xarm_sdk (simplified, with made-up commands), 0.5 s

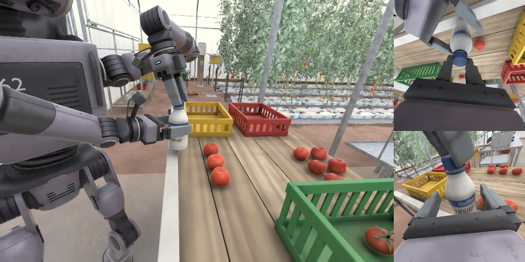R 337 279 150, 23 97 -11, 97 -23 0, 94. L 344 279 229, 33 10 -94, -29 96 0, 32. Camera 700 -90 356, -56 72 -40, 78 63 4
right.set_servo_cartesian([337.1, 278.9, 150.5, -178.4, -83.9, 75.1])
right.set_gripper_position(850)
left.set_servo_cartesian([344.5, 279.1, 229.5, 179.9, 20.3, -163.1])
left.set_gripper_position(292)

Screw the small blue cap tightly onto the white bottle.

right.set_servo_cartesian([340.3, 276.7, 150.5, -178.3, -83.9, 75.0])
right.set_gripper_position(484)
left.set_servo_cartesian([344.5, 279.0, 229.4, 179.9, 20.3, -163.1])
left.set_gripper_position(419)
